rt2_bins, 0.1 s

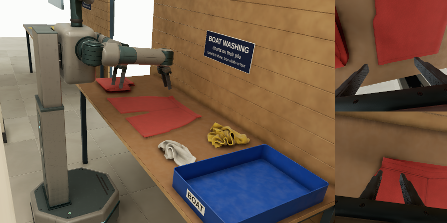R 719 100 908, 31 0 -95, 1 -100 0, 49. L 368 212 914, -22 -15 -96, 3 -99 14, 128. Base. Camera -343 -1696 1611, 47 79 -40, 87 -48 8

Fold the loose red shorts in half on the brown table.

0 128 128 128 128 128 128 157 129 129 127 132 128 127 0 128 128 128
